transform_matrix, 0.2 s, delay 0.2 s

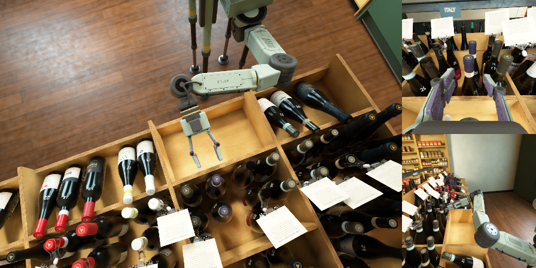R 739 -387 1153, 95 2 -30, 1 -100 -4, 60. Camera 807 -438 1908, -20 8 -98, 35 94 0
matrix: 0.298 0.007 0.955 0.739 -0.040 -0.999 0.020 -0.387 0.954 -0.044 -0.297 1.153; gripper: 0.060

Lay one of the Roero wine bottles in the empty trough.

matrix: 0.293 0.006 0.956 0.743 -0.037 -0.999 0.017 -0.387 0.955 -0.041 -0.292 1.152
